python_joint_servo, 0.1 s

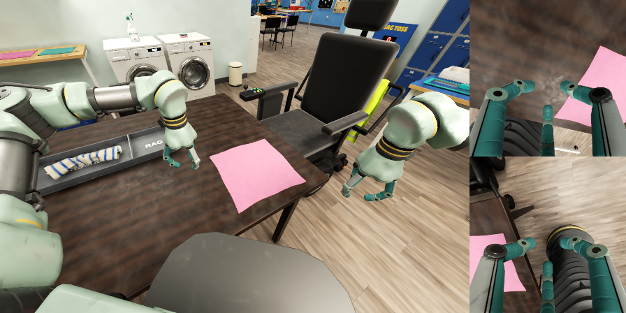R joints 90 53 -81 113 -128 121 18, 450 -265 133, 1 0 -100, -100 0 -1, 46, tips 0 -31 147, 27 15 146, -27 15 147. L joints 101 50 -97 111 -117 108 26, 458 256 132, 0 -1 -100, 100 0 0, 47, tips 0 32 147, 28 -16 146, -27 -15 146. Torso joints 244. Base. Camera 103 22 539, 70 14 -70, 20 -98 0
right.servo_j([1.568, 0.930, -1.416, 1.969, -2.241, 2.110, 0.316])
right.gripper.move(0.046)
right.move_thumb(0.000, -0.031, 0.147)
right.move_index(0.027, 0.015, 0.146)
right.move_middle(-0.027, 0.015, 0.147)
left.servo_j([1.769, 0.879, -1.694, 1.939, -2.046, 1.880, 0.456])
left.gripper.move(0.047)
left.move_thumb(0.000, 0.032, 0.147)
left.move_index(0.028, -0.016, 0.146)
left.move_middle(-0.027, -0.015, 0.146)
torso.move(0.244)
base.move(0.000, 0.000, 0.000)

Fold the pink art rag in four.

right.servo_j([1.566, 0.931, -1.417, 1.965, -2.240, 2.109, 0.313])
right.move_middle(-0.026, 0.015, 0.147)
left.servo_j([1.769, 0.875, -1.695, 1.936, -2.046, 1.881, 0.456])
left.gripper.move(0.048)
left.move_middle(-0.027, -0.016, 0.146)
base.move(0.016, -0.036, 0.067)
